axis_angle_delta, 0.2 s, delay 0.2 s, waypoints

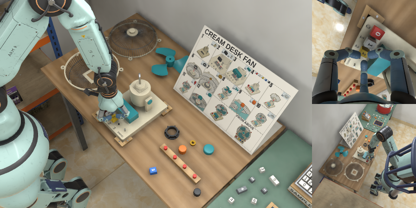R 302 -141 55, 1 0 -100, 100 -1 1, 19, tips 0 -17 132, 15 9 133, -15 9 133. Base. Camera -75 -794 1168, 39 43 -81, 74 -67 0

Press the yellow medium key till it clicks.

position: 0.1 0.1 -0.4; rotation: -0.18 -0.15 0.97 0.9; gripper: 1.0; thumb: 0.0 0.3 0.1; index: -0.4 -0.2 0.0; middle: 0.4 -0.2 0.0
base: 0.0 0.0 0.0
